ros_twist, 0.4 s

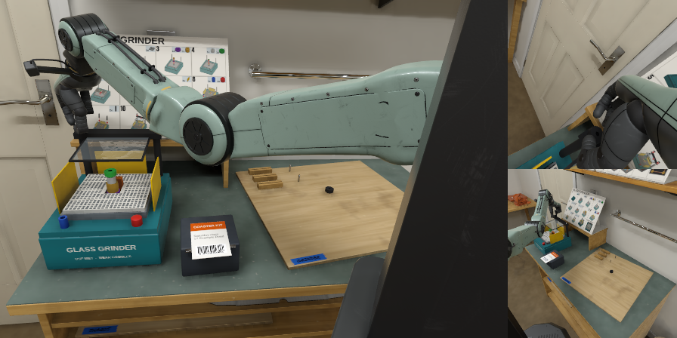R 202 833 225, 2 5 -100, 40 91 5, 20, tips 22 28 130, 23 83 130, 8 52 90, -13 48 80. Base. Camera -291 122 509, 81 38 -44, 44 -90 5

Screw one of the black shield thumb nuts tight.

twist: {linear: {x: -0.035, y: -0.073, z: -0.001}, angular: {x: 0.00, y: 0.00, z: 0.05}}
gripper: {position: 0.017}
thumb: {thumb_x: 0.002, thumb_y: 0.002, thumb_z: -0.003}
index: {index_x: 0.000, index_y: 0.000, index_z: 0.000}
middle: {middle_x: 0.000, middle_y: 0.000, middle_z: 0.000}
ring: {ring_x: 0.000, ring_y: 0.000, ring_z: 0.000}
cmd_vel: {linear: {x: 0.000, y: 0.000}, angular: {z: 0.003}}
